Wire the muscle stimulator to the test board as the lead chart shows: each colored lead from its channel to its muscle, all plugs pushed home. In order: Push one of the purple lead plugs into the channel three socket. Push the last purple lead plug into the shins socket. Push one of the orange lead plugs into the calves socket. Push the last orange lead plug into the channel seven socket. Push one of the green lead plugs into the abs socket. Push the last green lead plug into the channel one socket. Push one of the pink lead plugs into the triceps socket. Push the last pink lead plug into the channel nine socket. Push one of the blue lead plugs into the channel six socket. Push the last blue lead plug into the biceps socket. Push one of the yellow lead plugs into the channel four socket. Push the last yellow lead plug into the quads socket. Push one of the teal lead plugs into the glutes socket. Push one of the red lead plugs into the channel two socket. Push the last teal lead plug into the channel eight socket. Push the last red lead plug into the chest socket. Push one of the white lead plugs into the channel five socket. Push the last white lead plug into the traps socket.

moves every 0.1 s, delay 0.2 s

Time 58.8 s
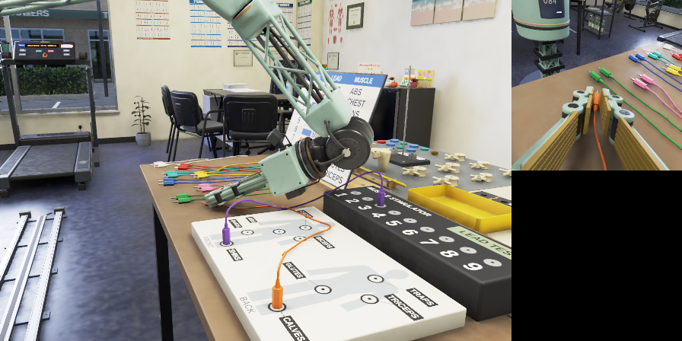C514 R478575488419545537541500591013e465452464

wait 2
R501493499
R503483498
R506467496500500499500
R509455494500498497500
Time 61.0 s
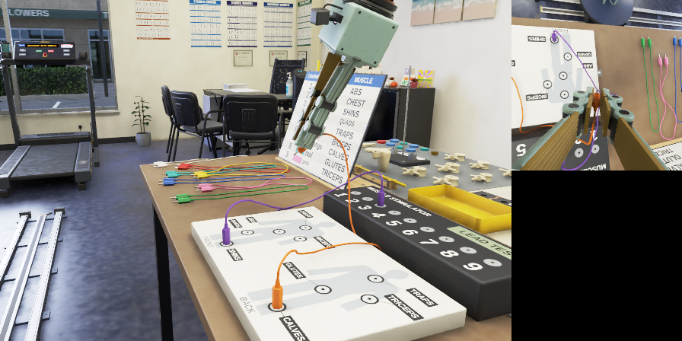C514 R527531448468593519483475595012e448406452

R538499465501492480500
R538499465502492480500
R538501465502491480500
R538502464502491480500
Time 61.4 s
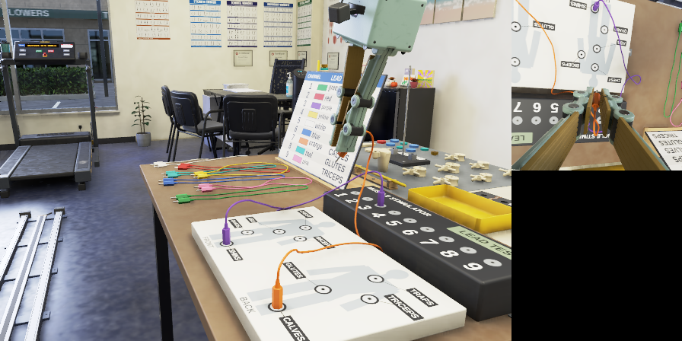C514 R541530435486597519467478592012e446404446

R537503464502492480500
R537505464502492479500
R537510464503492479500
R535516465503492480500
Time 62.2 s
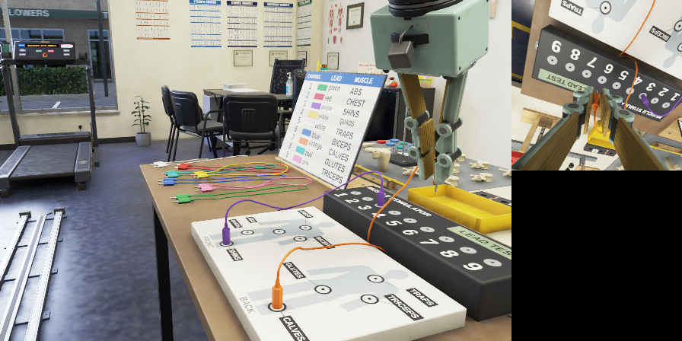C514 R570540407529591529436496577012e445416423

R501526499
R499517500
R499508500
R499504500500500500500
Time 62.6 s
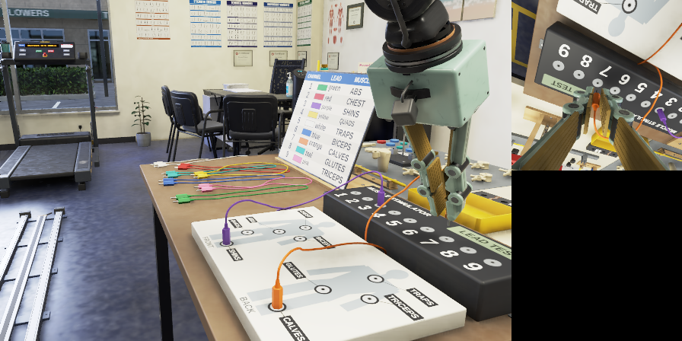C514 R572551405535589529436500576012e446421420

hold
hold
R500503500
R500506500
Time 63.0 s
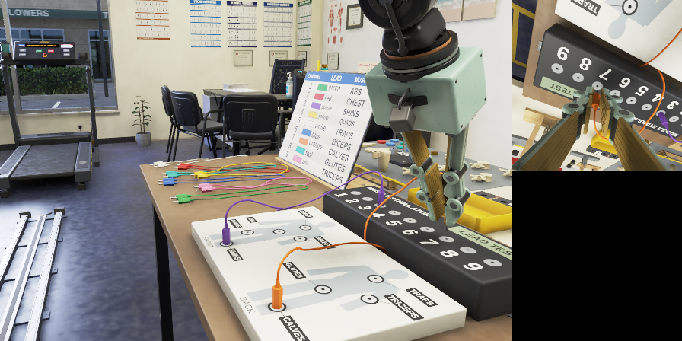C514 R572551405535589529436500576012e446421420

R500508500
R499507500
R499506500
R500505500
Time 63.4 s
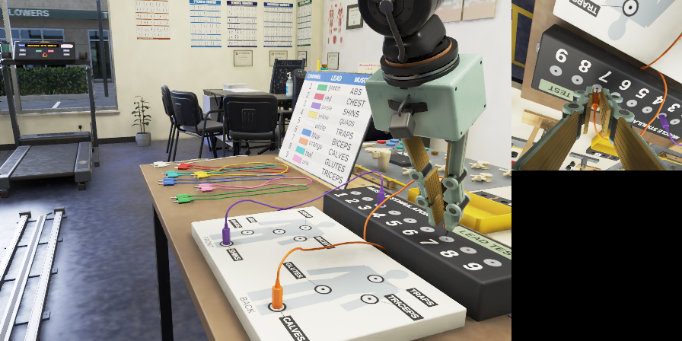C514 R571554405534589529435500576012e446423420

R500505500
R500505500
hold
hold
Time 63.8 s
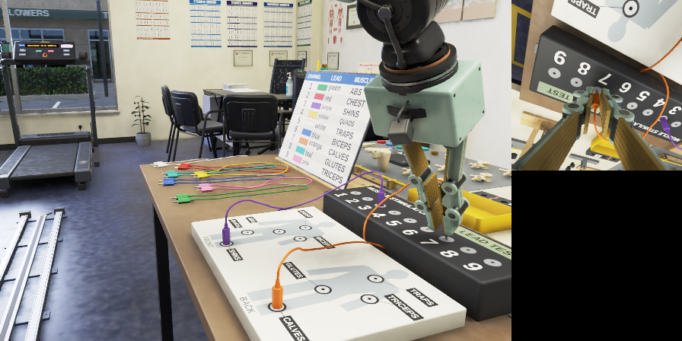C514 R572556405535589529435500576012e447424420

hold
R500504500
R500508500
R499511500
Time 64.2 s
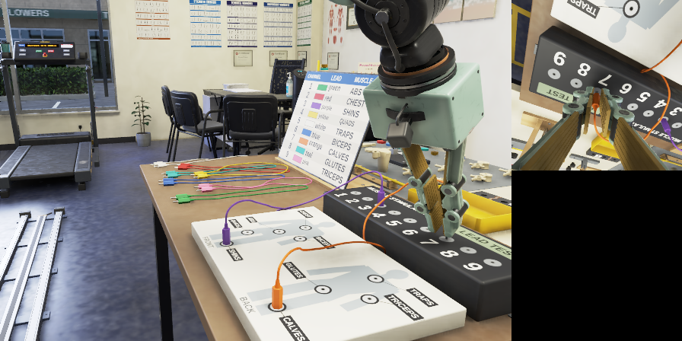C514 R571556405535589529436500576012e447424420

R499511500
R499511500
R499512500
R499512500
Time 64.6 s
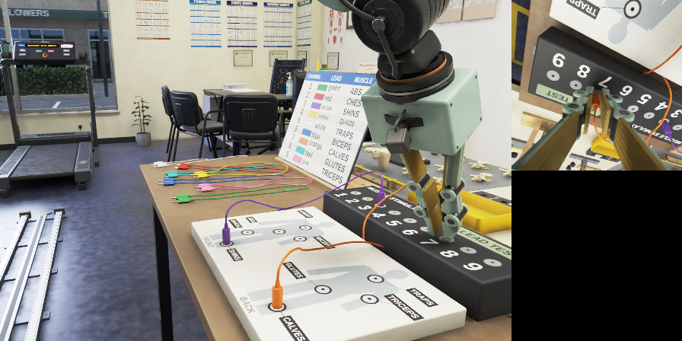C514 R571558405536588530436501577012e446424419

hold
hold
R499504500
R500501500499500502510
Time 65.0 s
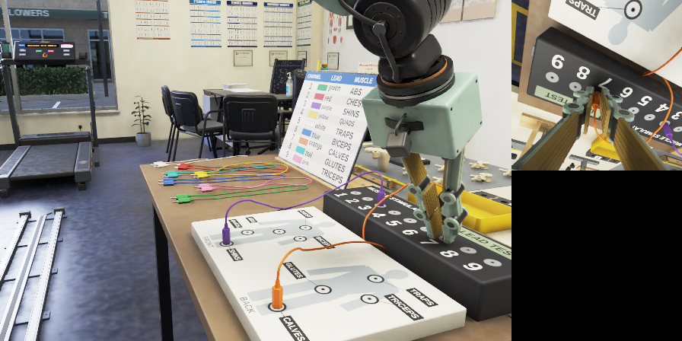C514 R571559405536589530435500576012e447425419

R500501500499500501506
R500500500
R500499500500500500500
R500498500
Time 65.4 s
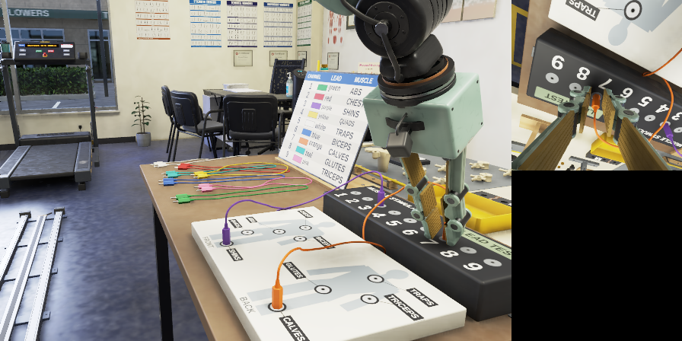C514 R571559405535589529436500576019e447425419

R500496500
R500492500
R501487501
R503487502
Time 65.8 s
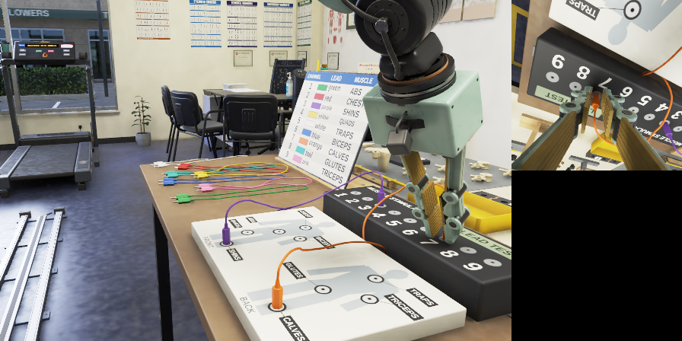C514 R571557405535589529436500576019e447424419

R504490504
R504497504
hold
R501500501
